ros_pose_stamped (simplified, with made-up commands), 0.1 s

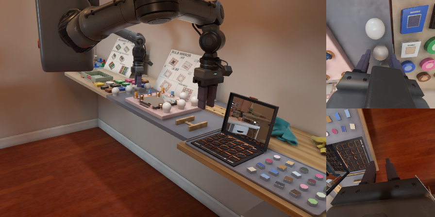R 430 -370 242, 0 0 -100, -95 -32 0, 30. L 428 596 56, 0 0 -100, 2 100 0, 56. Base. Camera -4 -1192 543, 31 89 -33, 95 -31 5
right_pose: {position: {x: 0.4301, y: -0.3701, z: 0.2418}, orientation: {x: 0.812, y: -0.583, z: 0.001, w: 0.001}}
right_gripper: {position: 0.0297}
left_pose: {position: {x: 0.4284, y: 0.5961, z: 0.0560}, orientation: {x: 0.008, y: 1.000, z: -0.001, w: 0.000}}
left_gripper: {position: 0.0563}
base: {forward: 0.0000, left: 0.0000, turn_left: 0.000}

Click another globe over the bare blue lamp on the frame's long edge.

right_pose: {position: {x: 0.4300, y: -0.3701, z: 0.2418}, orientation: {x: 0.812, y: -0.583, z: 0.001, w: 0.001}}
left_pose: {position: {x: 0.4283, y: 0.5961, z: 0.0360}, orientation: {x: 0.008, y: 1.000, z: 0.000, w: 0.001}}
base: {forward: 0.0000, left: -0.0001, turn_left: 0.000}
